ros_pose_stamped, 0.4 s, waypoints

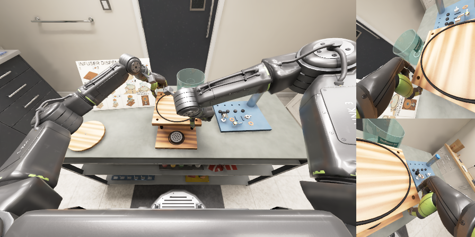R 422 -87 173, -1 -1 -100, 70 -72 0, 30, tips 14 15 124, 14 75 125, 6 45 63, -10 43 56, -22 41 51. L 607 100 175, 0 1 -100, -70 72 1, 26, tips 13 -21 124, 13 -77 125, 6 -45 62, -10 -43 56, -22 -41 51. Base. Head 0 52. Camera 100 1 600, 62 0 -78, 0 -100 0
right_pose: {position: {x: 0.4222, y: -0.0871, z: 0.1726}, orientation: {x: 0.926, y: 0.377, z: -0.007, w: 0.002}}
right_gripper: {position: 0.0297}
right_thumb: {thumb_x: 0.0136, thumb_y: 0.0151, thumb_z: 0.1239}
right_index: {index_x: 0.0138, index_y: 0.0748, index_z: 0.1247}
right_middle: {middle_x: 0.0060, middle_y: 0.0449, middle_z: 0.0628}
right_ring: {ring_x: -0.0100, ring_y: 0.0431, ring_z: 0.0559}
right_little: {little_x: -0.0218, little_y: 0.0413, little_z: 0.0511}
left_pose: {position: {x: 0.6074, y: 0.0998, z: 0.1751}, orientation: {x: -0.376, y: 0.926, z: 0.005, w: 0.003}}
left_gripper: {position: 0.0256}
left_thumb: {thumb_x: 0.0132, thumb_y: -0.0206, thumb_z: 0.1237}
left_index: {index_x: 0.0135, index_y: -0.0771, index_z: 0.1248}
left_middle: {middle_x: 0.0063, middle_y: -0.0452, middle_z: 0.0625}
left_ring: {ring_x: -0.0099, ring_y: -0.0430, ring_z: 0.0556}
left_little: {little_x: -0.0217, little_y: -0.0414, little_z: 0.0508}
base: {forward: 0.0000, left: 0.0000, turn_left: 0.000}
head: {pan: 0.001, tilt: 0.899}

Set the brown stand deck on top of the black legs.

right_pose: {position: {x: 0.4715, y: -0.0811, z: 0.1697}, orientation: {x: 0.928, y: 0.372, z: -0.001, w: 0.004}}
right_gripper: {position: 0.0148}
right_thumb: {thumb_x: 0.0237, thumb_y: 0.0332, thumb_z: 0.1208}
right_index: {index_x: 0.0167, index_y: 0.0570, index_z: 0.1213}
right_middle: {middle_x: 0.0060, middle_y: 0.0449, middle_z: 0.0627}
right_ring: {ring_x: -0.0102, ring_y: 0.0434, ring_z: 0.0557}
right_little: {little_x: -0.0211, little_y: 0.0405, little_z: 0.0512}
left_pose: {position: {x: 0.6519, y: 0.0951, z: 0.1704}, orientation: {x: -0.372, y: 0.928, z: -0.001, w: -0.001}}
left_gripper: {position: 0.0107}
left_thumb: {thumb_x: 0.0226, thumb_y: -0.0385, thumb_z: 0.1197}
left_index: {index_x: 0.0158, index_y: -0.0597, index_z: 0.1218}
left_middle: {middle_x: 0.0064, middle_y: -0.0452, middle_z: 0.0624}
left_ring: {ring_x: -0.0100, ring_y: -0.0428, ring_z: 0.0556}
left_little: {little_x: -0.0211, little_y: -0.0407, little_z: 0.0515}
base: {forward: 0.0000, left: 0.0002, turn_left: 0.000}
head: {pan: 0.000, tilt: 0.898}
